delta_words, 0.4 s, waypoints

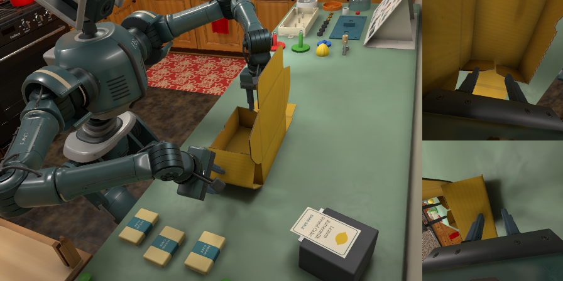R -60 603 626, 40 78 49, -32 61 -72, 39. L 82 590 908, 1 100 -2, -91 1 41, 57. Base. Camera 675, -8 61 79, 99 12 0

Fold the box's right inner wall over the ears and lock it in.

R right 20 up 8 away 31 tipnear 1 cw 3 tipright 4 open 18 L left 1 down 10 away 1 tipleft 1 open 1 B500500500
